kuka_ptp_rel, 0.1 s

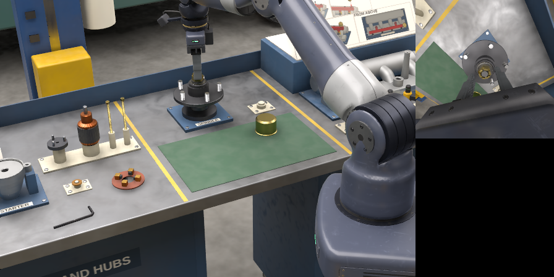R joints 46 64 34 0 82 123, 506 -463 136, 0 0 -100, 19 -98 0, 46. Torso joints 554. Base. Camera 181 1178 910, 16 -85 -51, -99 -16 -4

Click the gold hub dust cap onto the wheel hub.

PTP_REL {A1 0.46, A2 -1.53, A3 2.16, A4 0.81, A5 -1.24, A6 0.17}
GRIP(50.4)
